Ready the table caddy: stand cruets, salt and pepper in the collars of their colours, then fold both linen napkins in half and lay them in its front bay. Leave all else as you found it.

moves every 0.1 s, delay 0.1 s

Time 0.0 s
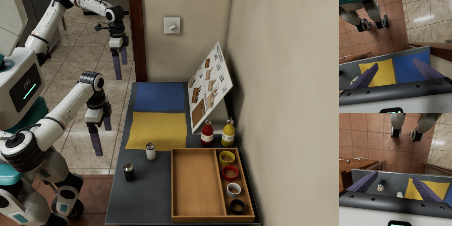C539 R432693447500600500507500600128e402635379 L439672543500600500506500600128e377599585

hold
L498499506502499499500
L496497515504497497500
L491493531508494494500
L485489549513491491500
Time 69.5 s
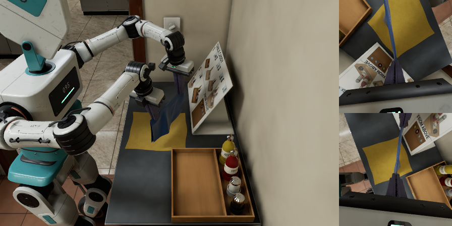C539 R480683471517594529586500449002e435627385 L507683516511598518414500551002e455626564

R500500500
hold
hold
hold
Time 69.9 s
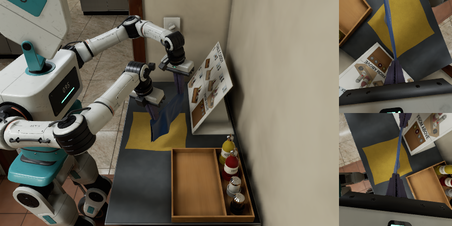C539 R480683471517594529586500449002e435627385 L507683516511598518414500551002e455626564

hold
hold
hold
R504500494499499499500 L502500495499499499500
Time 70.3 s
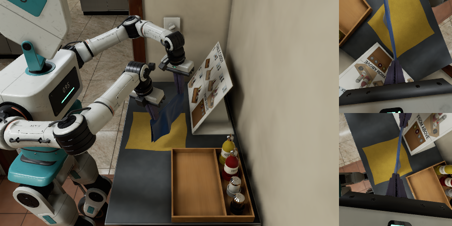C539 R480683471517594529586500449002e435627385 L507683516511598518414500551002e455626564

R508500486498498498500 L504500488498498498500
R515500475497496496500 L507500478497496496500
R522500465496494494500 L510500470496494493500
R526500459495493493500 L512501465495493492500
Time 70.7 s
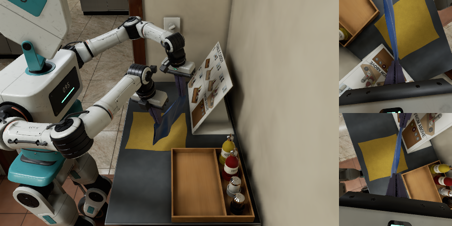C539 R487683461521594526589493455002e433628380 L510683507516598514411508546002e457626559

R527501457494493492500 L513501462494493492500
R528500457493493492500 L513500462494493492500
R528500457493493492500 L513500461493493492500
R528500457494493492500 L513500461493493492500
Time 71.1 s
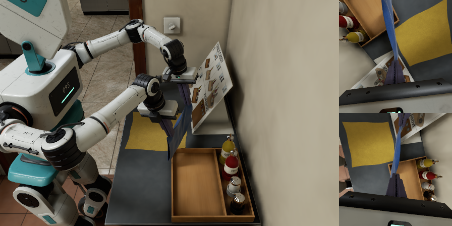C539 R499683442529594520592479466002e429629373 L516683490526596508409522534002e460627549

R528499456494493492500 L513500461493493492500
R529499456493493492500 L513500460493493492500
R529500457492493492500 L513500460493493493500
R529500457492493493500 L514499460492493493500
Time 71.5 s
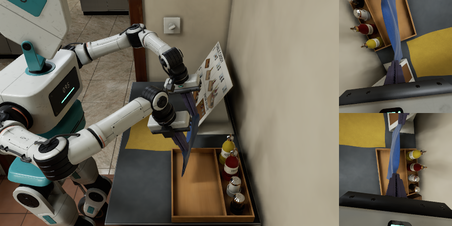C539 R512683423538591514591465479002e426632368 L521683473536593502409535521002e462627537

R529499458492493493500 L513499459492493492500
R529499458492493492500 L513500459492493492500
R528500459493493493500 L513500461492494493500
R527503465494494494500 L514502468493495494500
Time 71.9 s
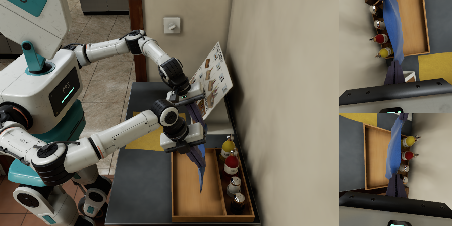C539 R525683404546588509589454494002e426634367 L527683455546589495411546506002e462629524

R525505475495496495500 L516506476495496495500
R522508487496498497500 L517510487497497497500
R518511495 L516511495
R513510499 L513509499
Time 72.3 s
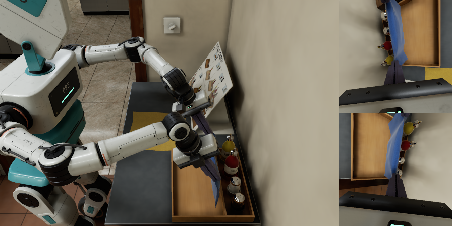C539 R534686397549587507587451500002e429637371 L534687448550587493413550500002e462633516

R508506500500500499500 L508505500
R504502500 L503502500
hold
hold
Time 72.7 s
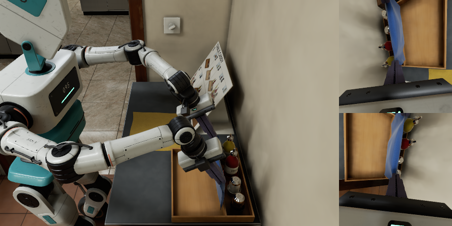C539 R537688396550586507587450500002e431638373 L537688448550586493413550500002e462634515

L500500500
hold
hold
hold
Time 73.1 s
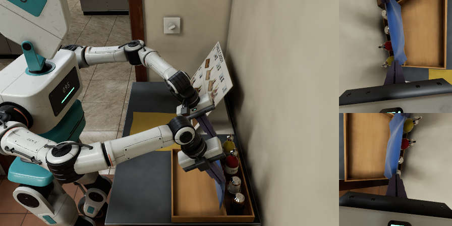C539 R537688397550586507587450500002e431638373 L537688448550586493413550500002e462634515

hold
hold
hold
hold
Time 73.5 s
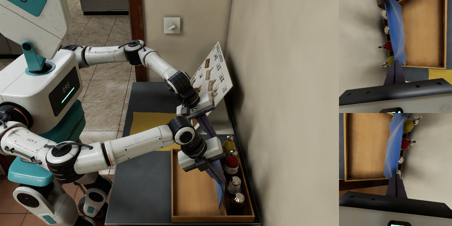C539 R537688397550586507587450500002e431638373 L536688448550586493413550500002e462634515

hold
hold
hold
hold
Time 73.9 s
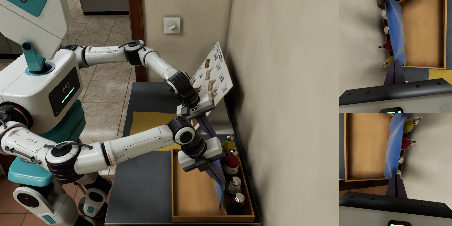C539 R537688397550586507587450500002e431638373 L537688448550586493413550500002e462634515

hold
R499504500 L499504500
R497509500 L498509500
R494516500 L496515500
R492520500e494504490 L492519500
R487520500 L487520500
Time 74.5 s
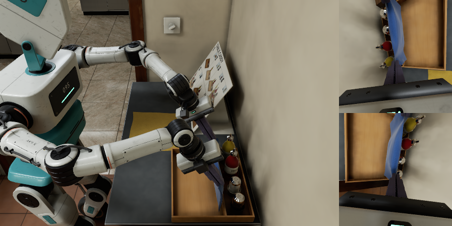C539 R535693397550586506586450500002e429640369 L535693448550586493413550500002e463636517

R482518500 L483518501
R480517500 L480516500
R480516500 L480516500
R480517500 L480517501500500501500e501500508
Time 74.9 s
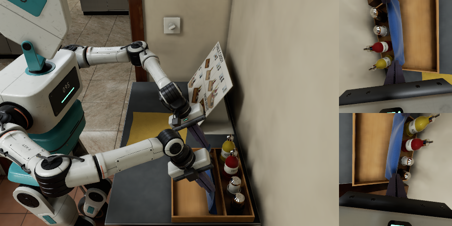C539 R527701397550586506586450500002e423642362 L527701447550586493414550500002e464638522

R480518501 L481517501
R480518501 L481517500
R481518500 L480518500
R481517500 L481518500
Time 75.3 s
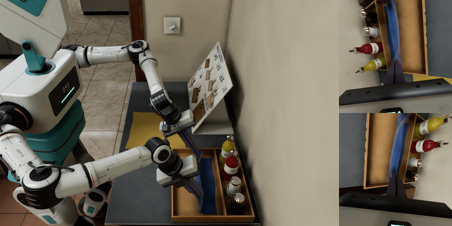C539 R518709397550586506586450500002e418645356 L519709448550586493413550500002e464639524

R481517500 L481518500
R482517500 L482517500
R484515500 L484515501
R488511500 L489511501
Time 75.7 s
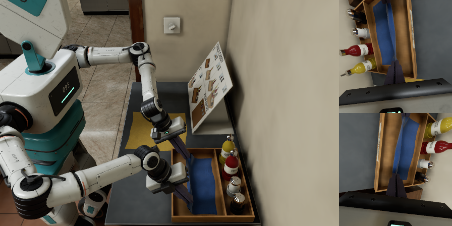C539 R510716397550586507586450500002e413647352 L511716448550586493413550500002e465642525

R493507500 L493506500
R497503500 L496503500
hold
hold
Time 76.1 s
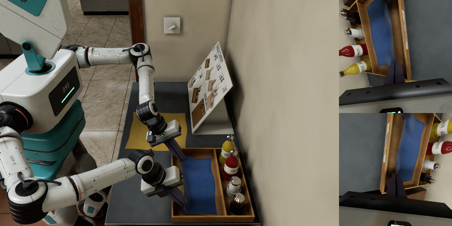C539 R507719397550586507586450500002e412648351 L508719448550587493413550500002e465643525

hold
hold
R500500500500500500516 L500499500500500500516
hold
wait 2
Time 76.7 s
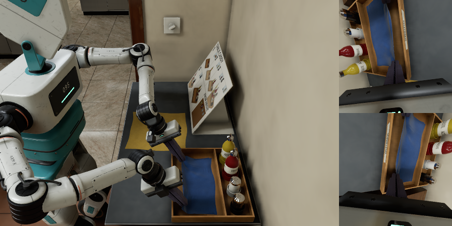C539 R507719397550586507587450500009e412648351 L508719448549587493413550500002e465643525

hold
hold
hold
R498496500 L498497500
R495491500 L495491500
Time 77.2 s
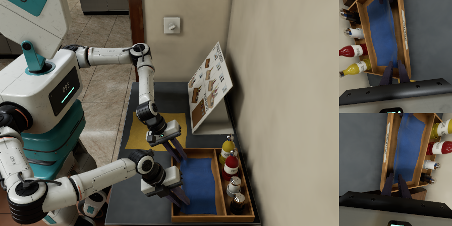C539 R507719397550586507587450500018e412648351 L508719448549587493413550500018e465642525

R491483500 L491483500
R487476500 L487476500
R486467501 L486467502
R487463506501500502521 L487463506500500501521
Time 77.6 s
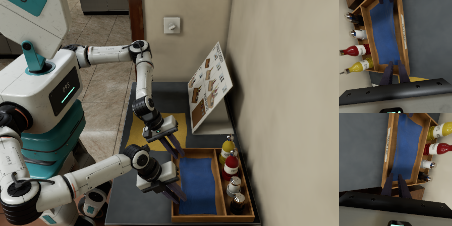C539 R503710397550586507586450500018e408644348 L503710448550587493413550500018e464636527

R487474521501500505500e505483505 L487475521501500504500
R487489537502500507500 L488490537503500507500
R487499548503500509500 L489500548503500509500
R487503552503500510500 L488504552503500510500
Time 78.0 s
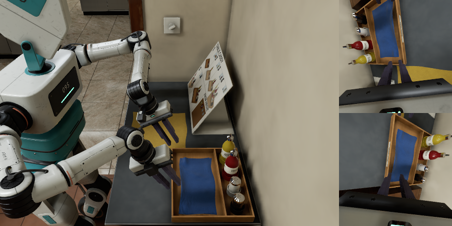C539 R497701408544590509590456498039e413638353 L498701459544590494410544501039e463632540

R487505553503500510500 L488505553503500511500
R487505553503499510500 L488505553504500511500e489499542
R486504552503499510500e526495531 L487505553504499511500
R486504552503500510500 L487504553504499510500
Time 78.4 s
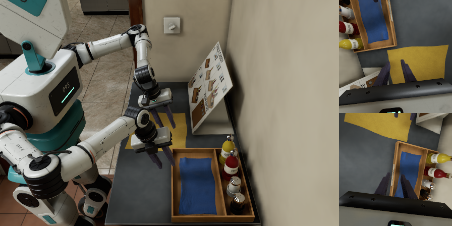C539 R491703432529595513596471497039e426637366 L492703483529596499404529503039e458633560

R487503553503500510500 L488504553503500510500
R486504553503500511500 L488504553503500511500
R486504552503500510500 L488505553504500511500
R487504551503500510500 L488505552504500510500
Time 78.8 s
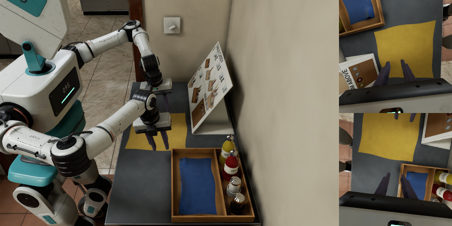C539 R485704455513598517599487496039e436637383 L486704506514599503401513504039e450636577

R488509545503500509500 L489509545503499509500
R490514536503500507500 L492515536502499507500
R494523522 L496523522502500504500e493507509
R498529509501499501500 L498528510
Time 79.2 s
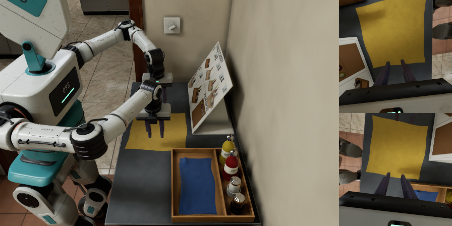C539 R480709473501598521600500496039e441642395 L482710525502600506400501504039e443640586

R499525502 L499524502
R501516500 L500516500
R500507500 L500508500500500500500
hold
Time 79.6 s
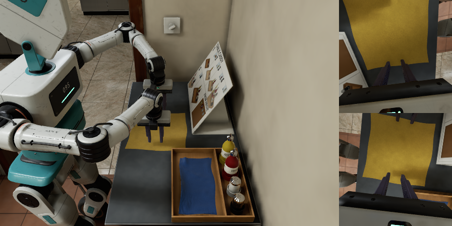C539 R479719475500598521600500497039e441646396 L482719526501600507400501504039e443642586

hold
hold
R500507499500501500500 L500506500
R500512499 L499512500500500501500
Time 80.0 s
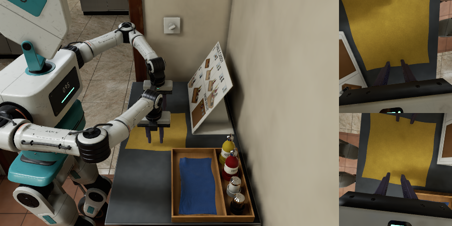C539 R479720475501598521600500496039e441647396 L482720526501600507400501504039e443643586

R500512500 L499512500
R501509500 L500509500
R500506500 L500506500
R500503500 L500504500
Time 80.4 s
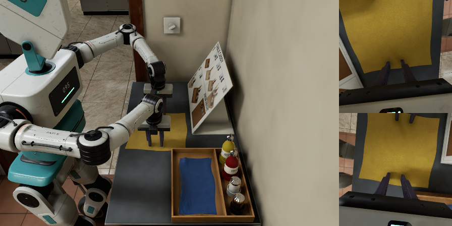C539 R479724474501598521600500496039e441649396 L481724526500600507400500504039e444644585

R500502500
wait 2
R500503500500501500490 L500502500500500500490
R500503500500501500490 L500503500500500500490
R500503500500500500490 L500503500500500500490
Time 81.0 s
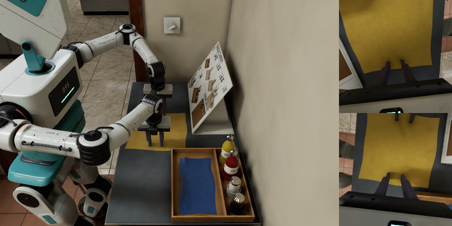C539 R479724474501598521600500495039e441649396 L481724526501600507400500504038e444644585

L500503500500500501490
R500503500499500500490 L500503500500500501490
R501503500499500500490 L500503500501500500490
R501503500500500500490 L500503500500500500490
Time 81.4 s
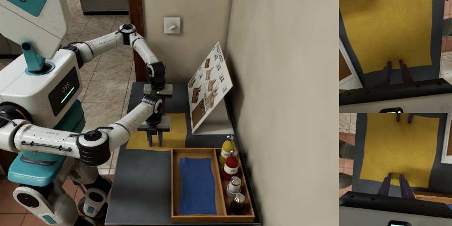C539 R479724475501598521600500495021e441649396 L482724526500600507400500504020e444644585

R501503500500500500490 L500503500500500501490
R501503500500500500490 L500503500500500500490
R501502500500500500495 L500502501500500500494
R501498500500500500495 L500498501500500500495
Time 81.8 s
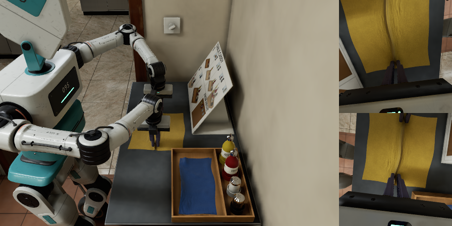C539 R479724475501598521600500495003e441649396 L482724526501600507400500504003e444644585

R500493499 L500493501
R500493499 L500493500
hold
hold
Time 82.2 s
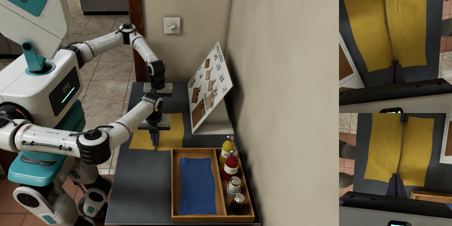C539 R479722474501598521600500495002e441648396 L481722526500600507400500504002e444644585

hold
R500501500500500500505 L500501501500500500505
R500502500 L500502501
hold
R500500500500500500495 L500501500500500500495
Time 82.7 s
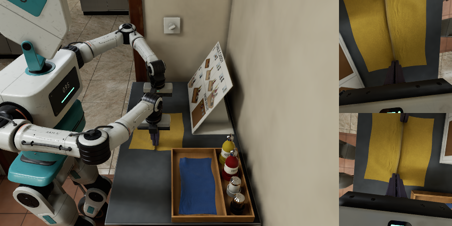C539 R479722474501598521600500495004e441648396 L482723526500600507400500504002e444644586

L500500500
L500499500
hold
R500499500
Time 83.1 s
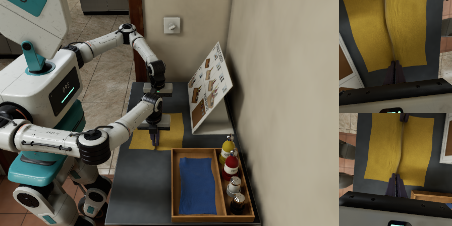C539 R479722474501598521600500495002e441648396 L482723526500600507400500504002e444644586

hold
hold
hold
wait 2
R500495500 L500495500
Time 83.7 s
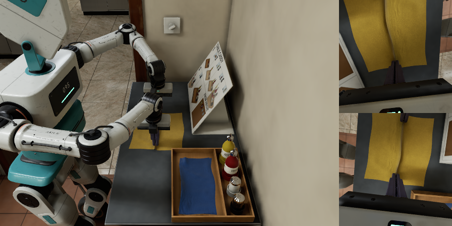C539 R479722474501598521600500495002e441648396 L482723526500600507400500504002e444644586

R500488500 L500487500
R500477500 L500476500
R500468500 L500468499e499487499
R502462497 L502463496e501483496
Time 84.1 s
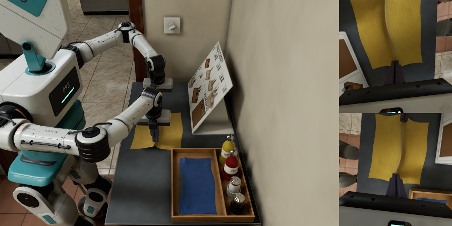C539 R479713474501598521600500495002e441643395 L482713526501600507400500504002e443640586

R504460494499500499500 L504460493
R506459490499500498500 L506458490500500498500
R509459486499500497500 L509458486500500497500
R512462481499500496500 L512462480499500496500
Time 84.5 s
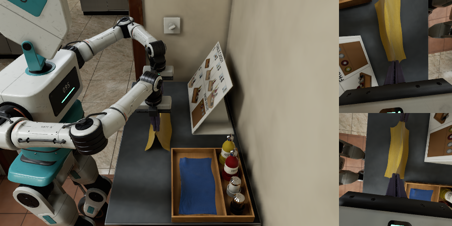C539 R482694470504598520600497495002e439634394 L484695522503600506400503504002e445633582

R516468475499500495500e492481488 L515468475499500496500
R520477469499500494500 L519477469499500494500
R523486463498500493500 L522485462498500492500
R526494458497500492500 L525493457497500492500e515490470
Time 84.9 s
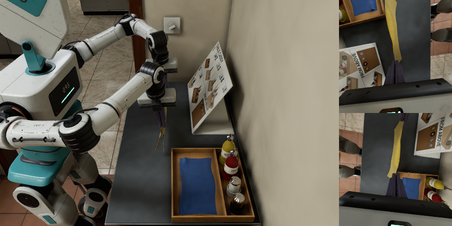C539 R490684457513598518599488496002e436629387 L492684508512599504401511504002e451627571

R529498455497500492500 L528499455497500491500
R530500454498500491500 L529501454497500490500
R530501454497500491500 L528501453497501490500
R529500454497500491500 L528500453497501490500
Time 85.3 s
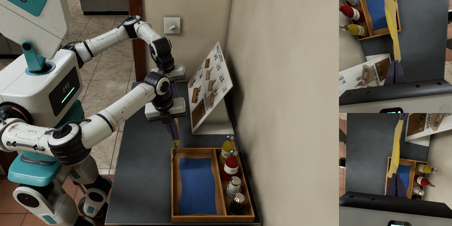C539 R503683437525596514597475496002e432630377 L505683488524597501403524503002e458625556

R529500454497500491500 L529500454497500490500
R529500454497500490500 L529501453497500490500
R529500454497500490500 L529501453497500490500
R529499454497500491500 L529500453497501490500
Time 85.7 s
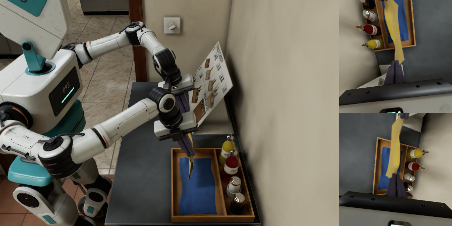C539 R516683416538592510592462498002e428633370 L517683467537593497407537502002e462626537

R529499455497500491500 L528500455497501490500
R528501461497501492500 L528502461497500491500
R526504469498501494500 L527505469497500493500
R524508482499500496500 L524510481
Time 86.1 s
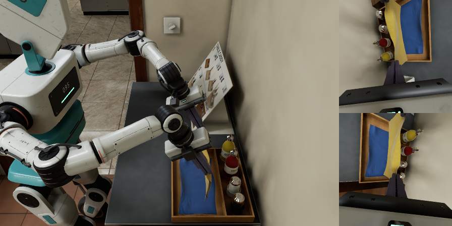C539 R529684399548587507588452499002e427636367 L529684449548588494412548501002e462629520

R521512493 L521512493
R515510499 L515511499500500498500
R508506501499500499500 L509507500
R503502500 L504503500
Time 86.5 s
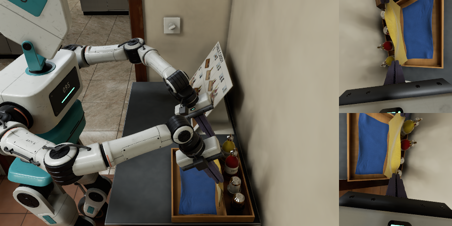C539 R535688397550587507587450500002e430638372 L536688447550587493413550501002e462633515

hold
R500500500
hold
L500500500
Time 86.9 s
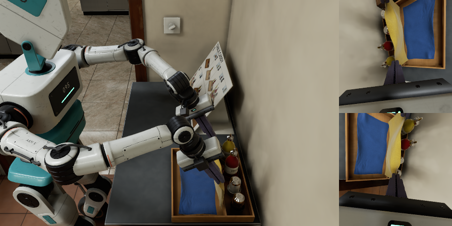C539 R536688397550586506587450500002e430639372 L536689448550586493413550501002e462633515

R500500500
hold
hold
hold
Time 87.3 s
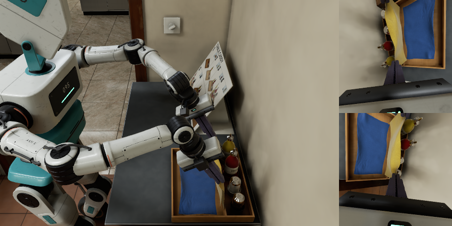C539 R536688397550586506587450500002e430639372 L536689448550586493413550501002e462633515

hold
hold
hold
hold
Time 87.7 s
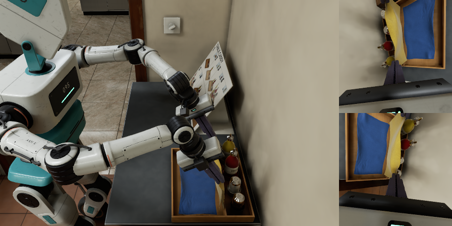C539 R536688397550586506587450500002e430639372 L536689448550587493413550501002e462633515

hold
hold
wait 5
R499500500 L499500500
R498500500 L498500500
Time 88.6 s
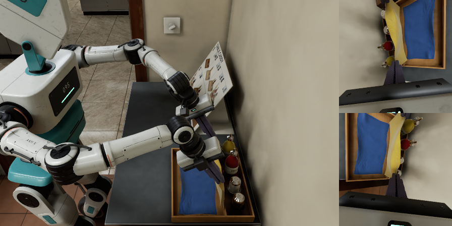C539 R535688397550586507587450500002e430639371 L536689447550587493413550501002e462633515

R496501499501501500500 L496500501499501500500
R495504499 L495502501
R497510500 L497507500
R499514499 L499514500
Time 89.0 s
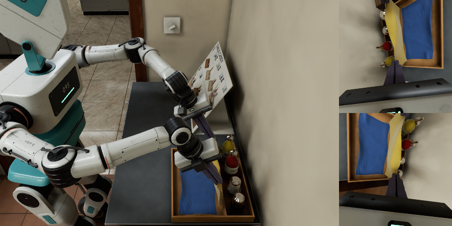C539 R534690397550586507586450499002e429639369 L534690448550586492413550501002e462633518

R497518500 L497518500
R492519500 L493519500
R485518500 L485518500
R480517500e485502482 L480517500
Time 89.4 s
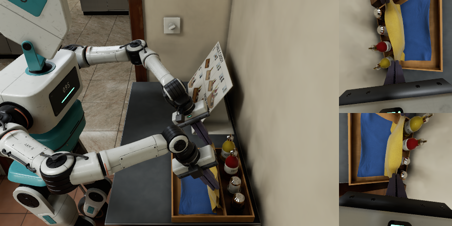C539 R530698397550586507586450499002e426643365 L531698448550586492413550501002e463636520

R478518501 L479517500
R479518501 L478518500
R479519500 L479519501
R479518500 L479519501e501502504
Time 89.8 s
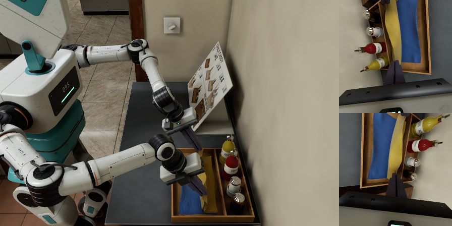C539 R521706397550586507586450499002e420644358 L521706448550586492413550501002e464637524

R479519501 L479519500e500501503
R479519501 L480518500
R480518500 L481517501
R482516500 L482516501
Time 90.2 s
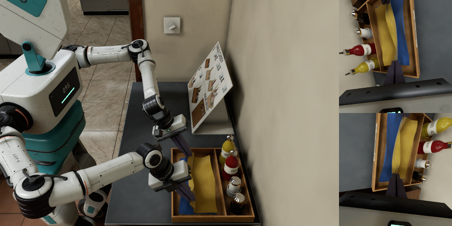C539 R512714397550586507586450499002e414648353 L512714448550586492413550501002e464639525

R487512500 L486512500
R492507500 L492508500
R496503500 L496504500
hold
